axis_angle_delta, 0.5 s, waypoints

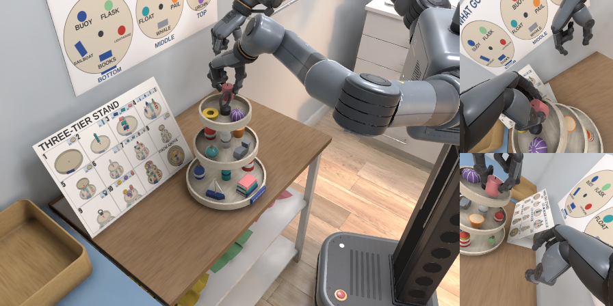R 650 -128 304, 0 0 -100, 76 65 0, 27, tips 17 16 123, 26 76 125, 6 44 74, -13 40 66. L 601 77 329, 0 -1 -100, -94 34 0, 24, tips 17 -26 124, 25 -65 125, 6 -68 124, -14 -43 57. Base. Camera 393 1017 970, 16 -72 -68, -98 -21 0

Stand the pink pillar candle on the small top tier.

right position: 0.0 0.1 0.0; rotation: 0.14 0.02 0.99 0.4; gripper: 2.7; thumb: -0.1 0.0 0.0; index: 0.0 0.0 0.0; middle: 0.0 0.0 0.0; ring: 0.0 0.0 -0.1
left position: 0.0 0.0 -1.8; rotation: -0.41 0.89 0.17 0.1; gripper: 2.4; thumb: 0.0 0.1 0.0; index: 0.0 -0.1 0.0; middle: 0.0 -0.1 0.0; ring: 0.0 0.0 0.0
base: 0.0 0.0 0.0
